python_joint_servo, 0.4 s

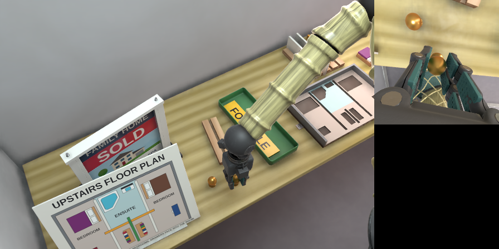R joints 141 62 10 136 -99 -52 106, 468 -365 96, 0 1 -100, -70 -71 -1, 28. Torso joints 688. Base. Camera 310 143 1144, 31 -49 -81, -89 -46 -6
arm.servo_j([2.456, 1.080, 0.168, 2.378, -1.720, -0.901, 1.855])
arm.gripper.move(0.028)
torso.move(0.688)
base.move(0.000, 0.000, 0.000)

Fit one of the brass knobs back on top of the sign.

arm.servo_j([2.545, 1.037, 0.197, 2.306, -1.522, -0.937, 1.035])
arm.gripper.move(0.000)
